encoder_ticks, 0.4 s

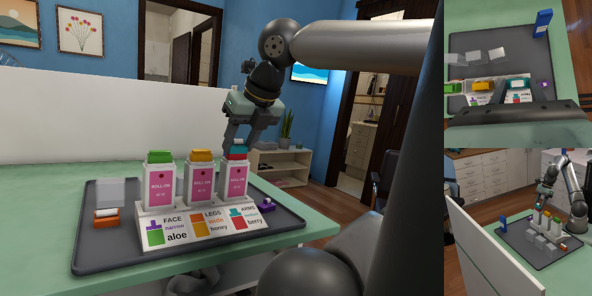R joints -53 -53 -41 132 -49 70 -141, 328 -137 170, 46 -10 -88, -22 -98 0, 46. Torso joints 316. Base. Camera -59 220 277, 76 -61 -22, -61 -79 9
1442,1451,1581,3548,1495,2842,447,46,316,0,0,2048

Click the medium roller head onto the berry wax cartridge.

1440,1456,1588,3530,1506,2857,439,35,317,0,0,2048
